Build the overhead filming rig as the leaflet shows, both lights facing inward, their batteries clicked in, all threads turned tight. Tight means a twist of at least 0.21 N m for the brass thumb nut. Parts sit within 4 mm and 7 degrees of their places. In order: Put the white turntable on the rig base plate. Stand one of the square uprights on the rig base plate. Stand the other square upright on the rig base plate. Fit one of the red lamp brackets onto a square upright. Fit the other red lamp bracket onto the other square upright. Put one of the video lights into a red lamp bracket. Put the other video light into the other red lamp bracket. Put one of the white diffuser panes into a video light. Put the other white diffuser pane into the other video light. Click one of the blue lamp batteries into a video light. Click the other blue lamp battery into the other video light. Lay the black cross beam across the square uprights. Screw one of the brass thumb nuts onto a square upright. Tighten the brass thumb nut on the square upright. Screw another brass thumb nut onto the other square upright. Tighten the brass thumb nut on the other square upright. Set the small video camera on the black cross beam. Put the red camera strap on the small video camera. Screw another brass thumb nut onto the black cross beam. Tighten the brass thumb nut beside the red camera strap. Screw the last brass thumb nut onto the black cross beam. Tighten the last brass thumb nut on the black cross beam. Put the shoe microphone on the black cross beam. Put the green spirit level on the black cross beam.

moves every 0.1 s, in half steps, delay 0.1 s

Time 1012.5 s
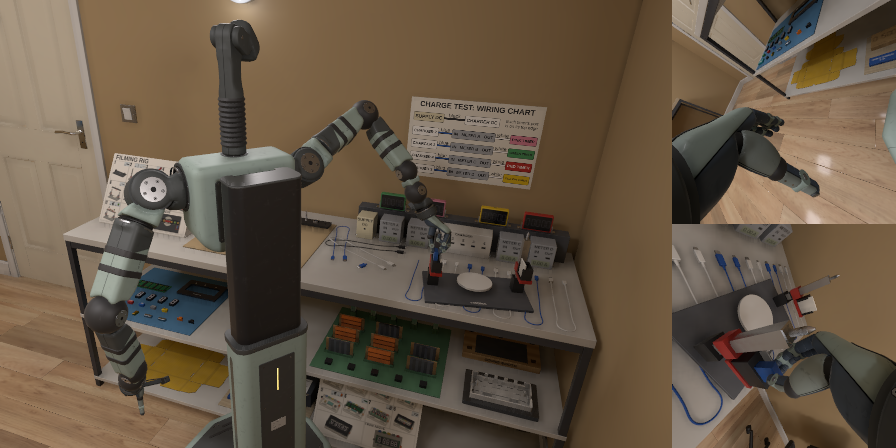C524 R584668591490596475599507488007t513528604i519547606m506547605r492536547e521570630 L354772526500600500556500417081t513510603i518411604m503410605r489410602e370660480

Rm498491496
hold
hold
Rt502510497i500494498m500496498
Rt501500500i501500500m501500500
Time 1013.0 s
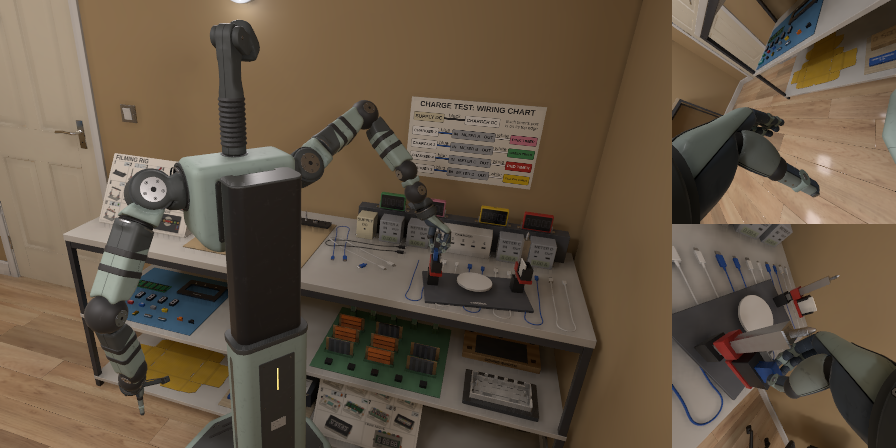C524 R584668591491596475599507488007t513527604i519547606m504547605r492536547e521570630 L354772526500600500556500417081t513510603i518411604m503410605r489410602e370660480

Ri500501500m501501500
Rt500499500
Ri499501500m501501500
Rt500499500i499501500
Rt500496500i499505500m500505500
Rt500494500i500508500m500508500r500499504
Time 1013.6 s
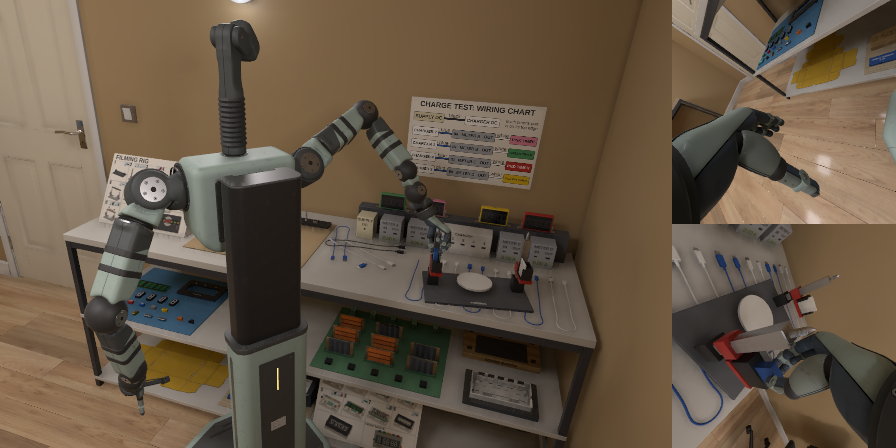C524 R584668591491596475599507488012t513525604i519549606m505549606r492536547e521570630 L354772526500600500556500417081t513510603i518411604m503410605r489410602e370660480

Rt500496500i501506500r500498505
Rt500499500r500498506
Rt500502500r500499504
Ri501502500r500500503
Ri501502499
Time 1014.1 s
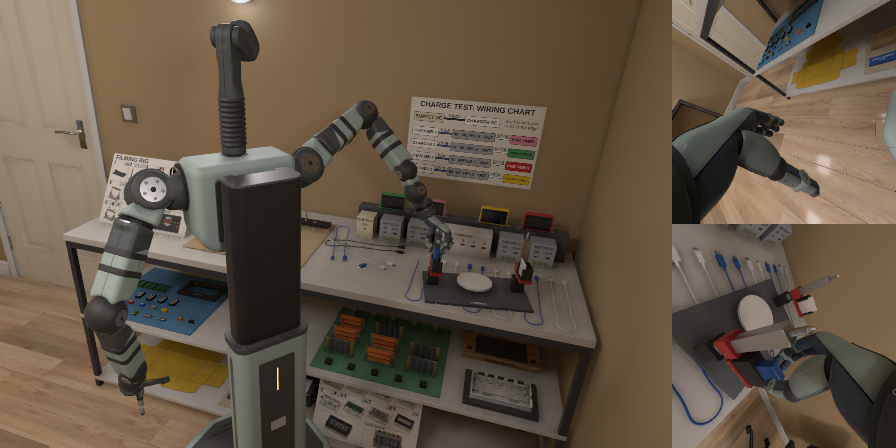C524 R584668591491596475599507488023t513521605i520556606m505557606r492534554e521570630 L354772526500600500556500417081t513510603i518411604m503410605r489410602e370660480

hold
hold
hold
R498484499i499499501
R495470497504500499500
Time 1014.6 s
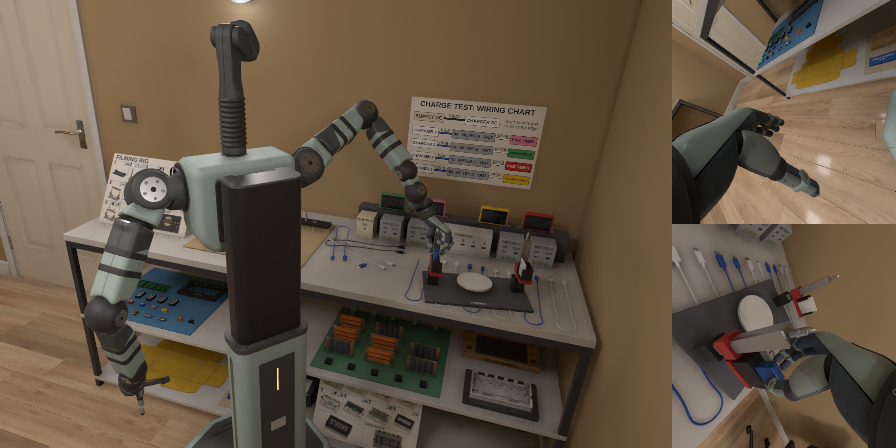C524 R584668591491596475599507488022t513522605i521558605m505557606r492534555e521570630 L354772526500600500556500417081t513510603i518411604m503410605r489410602e370660480

R491474496513500496500
R484486496523502494500e500492494
R480494495528502490500e503502497
R478496496530502490500e511504493
R481500497526500491500e514508492
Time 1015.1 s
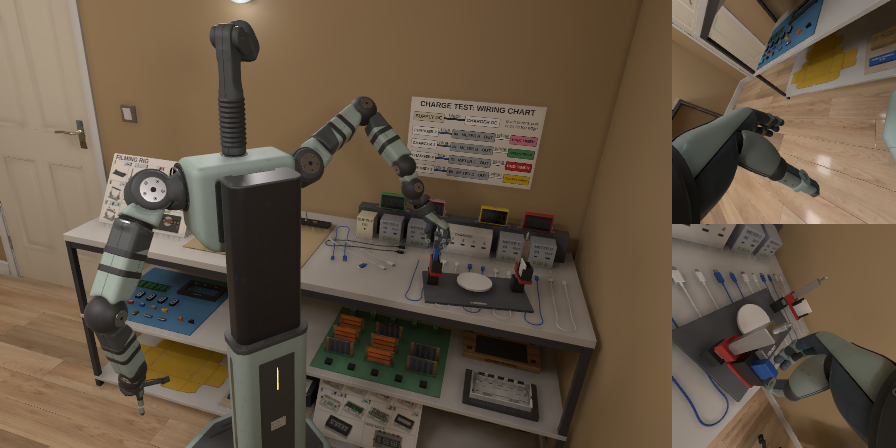C524 R581664591495599489599504488022t513522605i520557606m505557606r492534555e520567629 L354772526500600500556500417081t513510603i518411604m503410605r489410602e370660480

R487504499519500493500e513510494
R494512500e509518502
R498516499504502499500e508522506
R500516500
R498520501
